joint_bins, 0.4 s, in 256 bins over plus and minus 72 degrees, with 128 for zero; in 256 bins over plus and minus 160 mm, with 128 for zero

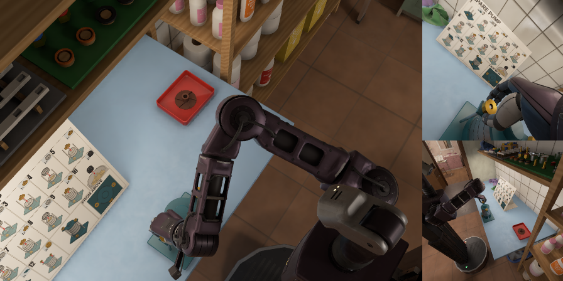R joints 111 -6 -111 114 67 -81 126, 391 132 170, 0 0 -100, 100 -2 0, 21, tips 12 22 104, 20 56 105, 4 55 104, -9 36 47, -18 35 43. Torso joints 681. Base. Camera 160 277 1305, 24 -33 -91, -81 -59 1

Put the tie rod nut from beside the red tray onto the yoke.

126 141 128 137 112 148 95 87 125 117 130 129 136 129 127 134 129 128 128 128 128 128 128 128 128 128 128
